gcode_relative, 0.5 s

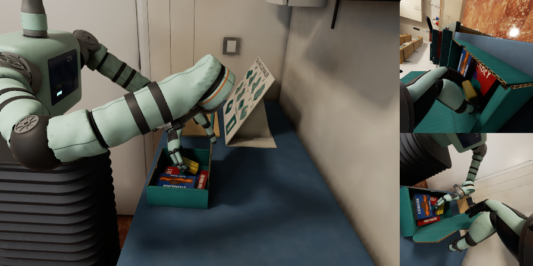R 528 -250 1099, 28 32 -91, -42 89 18, 71, tips 13 -2 105, 17 81 106, 3 81 105. L 469 -78 899, 50 -1 -87, 3 100 1, 40, tips 12 -11 104, 18 -64 105, 3 -64 105. Base. Camera 533 -883 1382, -2 91 -42, 100 4 2

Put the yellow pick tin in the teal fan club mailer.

T1 G91 G1 X0.0 Y0.0 Z0.0 A0.0 B0.0 C0.0 S71.0
T2 G91 G1 X-6.6 Y0.4 Z-11.9 A0.0 B0.0 C0.0 S25.3
